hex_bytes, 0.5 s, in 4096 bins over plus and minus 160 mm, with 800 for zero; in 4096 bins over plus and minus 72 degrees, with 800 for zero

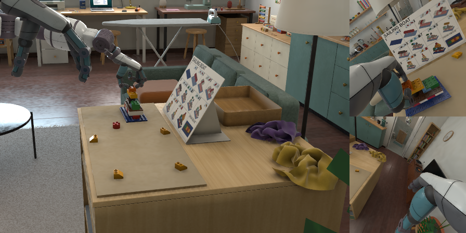R -260 251 951, -1 100 0, 100 1 -1, 119, tips 21 -14 152, 30 130 154, 6 130 155. L -182 605 2004, 3 100 -2, -96 2 -29, 13, tips 24 -34 133, 26 -80 136, 9 -55 79. Base. Camera 736, 1 35 94, 100 -2 0

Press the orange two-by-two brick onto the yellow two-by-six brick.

8008008008008008000008008008008008008008008008008117F67B9800800800FFF800800800800800800800800800800800800
